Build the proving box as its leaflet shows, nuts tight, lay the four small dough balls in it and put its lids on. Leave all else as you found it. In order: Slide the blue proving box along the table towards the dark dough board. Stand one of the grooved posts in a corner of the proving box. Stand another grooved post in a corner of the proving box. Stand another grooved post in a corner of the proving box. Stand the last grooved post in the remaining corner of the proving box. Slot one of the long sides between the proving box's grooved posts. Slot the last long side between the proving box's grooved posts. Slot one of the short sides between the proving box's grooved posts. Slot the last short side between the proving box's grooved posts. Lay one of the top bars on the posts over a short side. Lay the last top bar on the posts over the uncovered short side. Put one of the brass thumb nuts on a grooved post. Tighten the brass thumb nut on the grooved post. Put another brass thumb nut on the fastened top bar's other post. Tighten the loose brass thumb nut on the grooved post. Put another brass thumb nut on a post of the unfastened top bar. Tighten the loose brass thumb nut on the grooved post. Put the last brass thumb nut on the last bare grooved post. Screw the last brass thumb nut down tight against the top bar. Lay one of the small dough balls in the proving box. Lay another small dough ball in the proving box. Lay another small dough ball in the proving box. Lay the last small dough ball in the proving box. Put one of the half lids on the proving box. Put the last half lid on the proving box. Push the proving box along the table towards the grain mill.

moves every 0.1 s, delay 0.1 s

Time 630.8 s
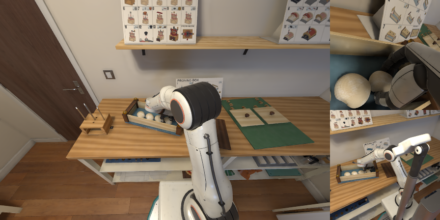C544 R507674399501600500582499557051t521529677i534601678m509601678r486558592l470556584e517547302 E500544

Rt500495500i500507500m500507500r500500501
Rt500492500i500511500m500510500l500500501
hold
hold
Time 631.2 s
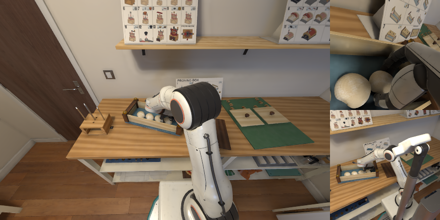C544 R507675399501600500582499557065t521523677i534610678m509610678r486558593l470556584e517547302 E500544

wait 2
R501498499t500499500i500501500m500501500
R501497499t500496500i500504500m500504500
R501493499
R501484499
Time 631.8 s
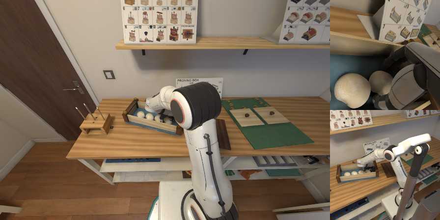C544 R507674399501600500582499557072t521520677i534613678m509613678r486558593l470556585e517547302 E500544

R501472499
R502459499
R506451499500501500500
R521452500500502500500
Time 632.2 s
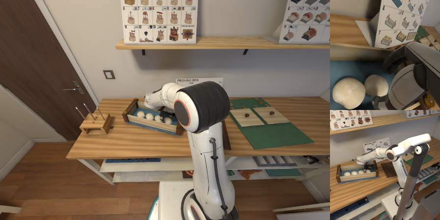C544 R507664399501600501582499557077t521518677i534616678m509616678r486558593l470556585e520543296 E500544

R539461501500504500500t500504500i500497500m500497500
R555477503500505500500t500510500i500492500m500491500
R562491503499505500500t500513500i500488500m500487500
R567498503499506499500t500511500i500488500m500488500
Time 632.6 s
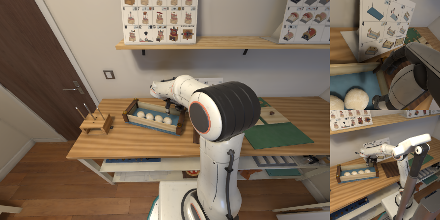C544 R521647400500600501585499553069t521522677i534612678m509612678r486558593l470556585e527539289 E500544

R567499504500506499500t501503499i500498499m500498499
R566499504501506499500t500499500i500498500m500498500
R566499503501506498500t500499500m500499500
R566499503501506498500t500507499i499495500m500494499r500500498l501500498
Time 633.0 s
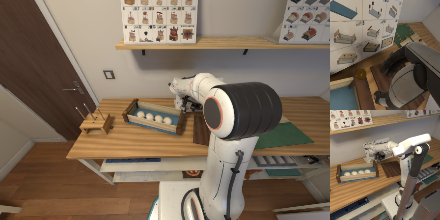C544 R550647401500600500589500546052t521530676i534604678m509603678r486558593l470556585e534538288 E500544

R567499504500506499500t500502500i500498500m500499500r500499500l501500500
R566499504500506499500t500503500i500498500m500498500
R567499503501506498500t500499500i501500500m500501500l500500501
R565498503501506498500i500501500m500501500
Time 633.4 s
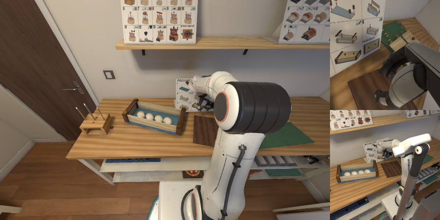C544 R578646403500600500592501538046t521533676i534600678m509599678r486557593l470555584e540539291 E500544

R565499503501506498500t500499500i500501500
R567499504501506498500
R566499504501506499500
R566499504501506499500
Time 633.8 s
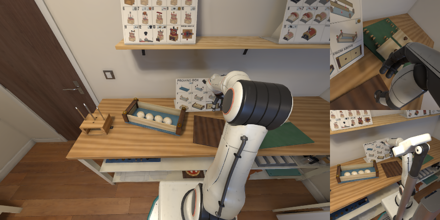C544 R606646404500600500595500530047t521533676i534601678m509600678r486557593l470555584e548542297 E500544

R566499503500506498500
R566498503501507498500
R566498504501506498500
R566499504501506498500
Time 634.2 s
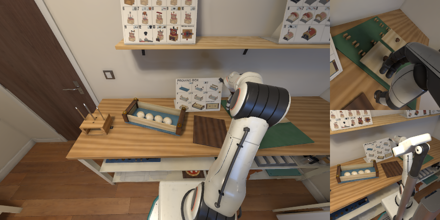C544 R635646405500600500598500521047t521533676i534601678m509600678r486557593l470555584e559549305 E500544

R565500504501506498500
R565501505501506498500
R561505507501505498500
R548517510501504498500
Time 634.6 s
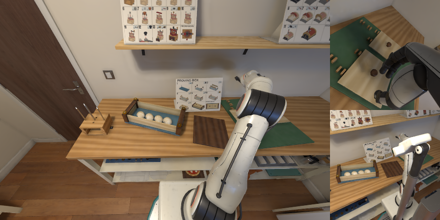C544 R663646407500600500599500513047t521533676i534601678m509600678r486557593l470555584e573562313 E500544

R530529513
R514530510i500499500
R504523504
R499511500
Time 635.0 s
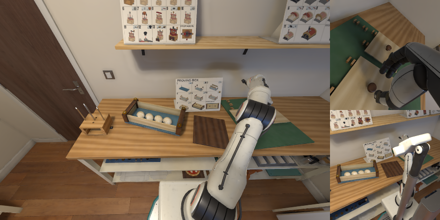C544 R678656411500600499600500510047t521533676i534600678m509600678r486557593l470555584e582577320 E500544

hold
hold
hold
R499500499
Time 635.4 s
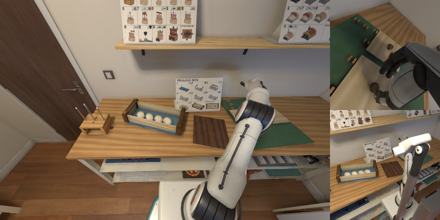C544 R678659411502600500600498510046t521532676i534600678m509600678r486557593l470555584e583577321 E500544

hold
R498504499
R497513500
R497522500
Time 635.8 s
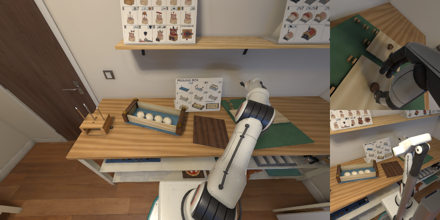C544 R678660411502600501600498510046t521532676i534600678m509600678r486557593l470555584e583578321 E500544

R499528499
R500526499500500500500
R500520499
R499510499
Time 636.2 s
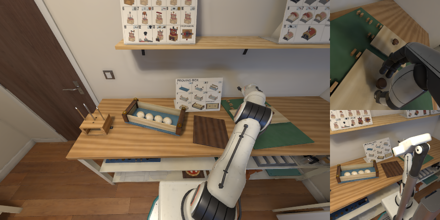C544 R678671411501600500600499510046t521532676i534600678m509600678r486557593l470555584e584581323 E500544

hold
R499500499
hold
Rt500504500i500495500m500495500
hold
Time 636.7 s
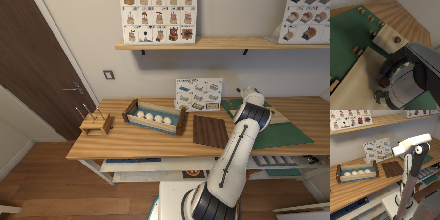C544 R678674411501600500600499510046t521533676i534599678m509600678r486557593l470555584e584582323 E500544

Ri500495500m500495500
Rt500504500i500495500m500495500
Rt500504500i500495500m500495500
Rt500505500i500495500m500495500
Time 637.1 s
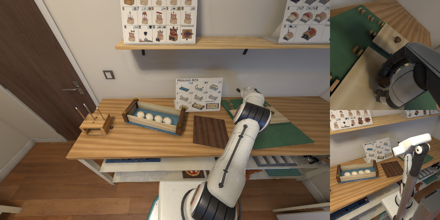C544 R678674411501600500600499510036t521535677i534592678m509593678r486557593l470555584e584582323 E500544

Rt500505500i500495500m500499500
Rt500505500i500495500
Rt500505500i500495500m500501500
Rt500506500i499500500
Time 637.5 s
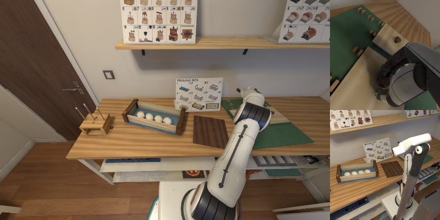C544 R678674411501600500600499510029t521539677i534587678m509592678r486557593l470555584e584582323 E500544

Rt500506500
Rt500507500
Rt500507499
Rt501508498i500495499m500496499
Rt502519494i499489497m500490496r500501497l500501497
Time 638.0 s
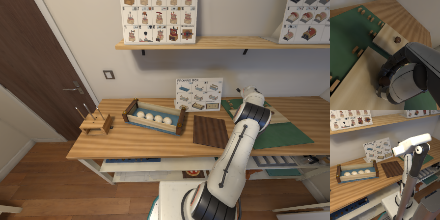C544 R678674411501600500600499510025t521544677i533588679m509593678r486557593l470555584e584582323 E500544

Rt503530489i498484494m499485493r500500496l501500496
Rt504534487i497483494m499484493r500500496l501501496
Rm499483493r500500496l501501496
Rr500500496
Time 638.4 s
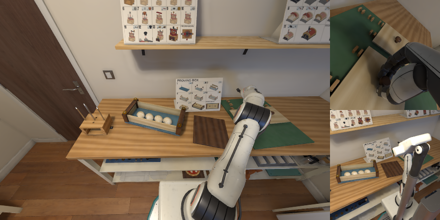C544 R678674411501600500600499510020t521547676i534585678m509591678r486557589l470556580e584582323 E500544

Rt504532488r500501496l500501497
Rr500501496l500501497
R500493499
R499480499r499501496l500501497
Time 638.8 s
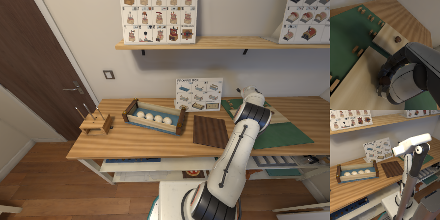C544 R678674411501600500600499510020t521547676i534585678m508591678r486558584l470558576e584582323 E500544

R496465494
R489455487
R481452479500499500500r500502498l500501498
R474454476500498500500
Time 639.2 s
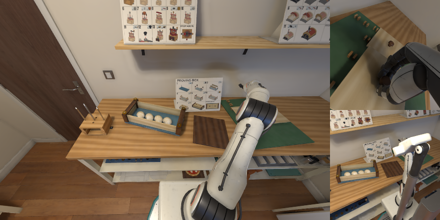C544 R675660408502600501599498510020t521547676i534585678m508591678r486558581l469559573e581574319 E500544

R464461477499494500500
R451469483499487501500
R440480491499481501500
R433490497499477501500
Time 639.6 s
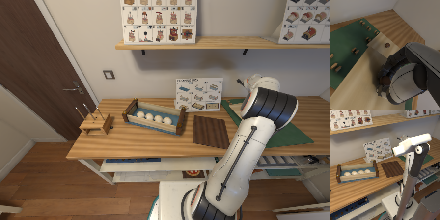C544 R661646401502600501598497520020t521547676i534585678m508591678r486560579l469560572e570555307 E500544

R430495500499475501500
R432497501499474502500
R432497502499474502500
R431497502500474502500
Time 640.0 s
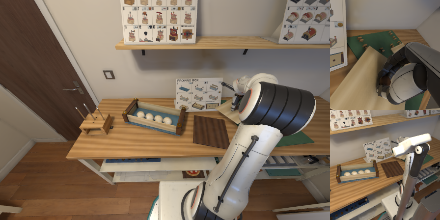C544 R629643401502600501582498557020t521547676i534585678m508591678r486560579l469560572e557543295 E500544

R430496502500474502500
R431496501500474502500
R431497502500474502500
R431497502500474502500
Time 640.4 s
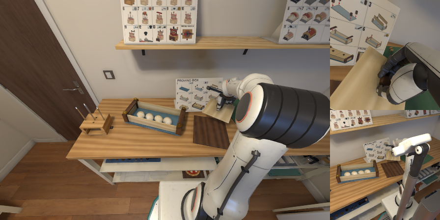C544 R600642403502600501555498584020t521547676i534585678m508591678r486560579l469560572e548538285 E500544

R431496502500473502500
R432496502500474503500
R431497503500474503500
R430497503500473502500
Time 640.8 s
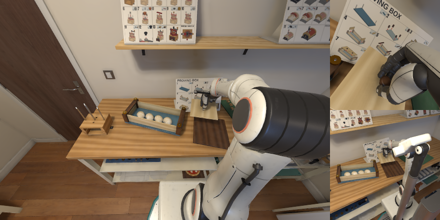C544 R570641405502600501519499598020t521547676i534585678m508591678r486560579l469560572e543536279 E500544

R432496502500474502500
R432496502500474503500
R431496503500474503500i497483494r499501500
R431497503499474503500
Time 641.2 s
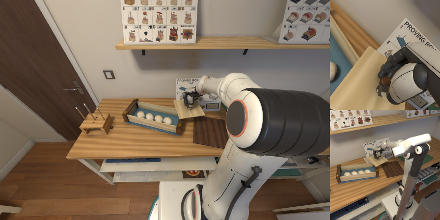C544 R545640406502600501485499599020t521547676i534585678m508591678r486560579l469560572e540535279 E500544

R432496503499474502500
R432496502500474502500
R431496502500474503500
R432497502500475503500
